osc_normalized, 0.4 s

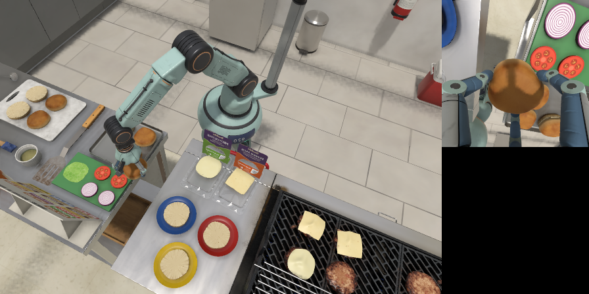R 172 -521 99, 0 0 -100, -86 -51 0, 83, tips 0 -50 147, 43 24 147, -42 24 147. Base. Camera 790 -442 1121, -49 24 -84, 35 93 5

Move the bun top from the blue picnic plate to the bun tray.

[-0.542, -0.269, -0.021, 0.000, 0.000, 0.000, -0.12, 0.000, 0.000, 0.000, 0.007, 0.006, 0.001, 0.000, 0.000, 0.000, 0.000, 0.000, 0.000]
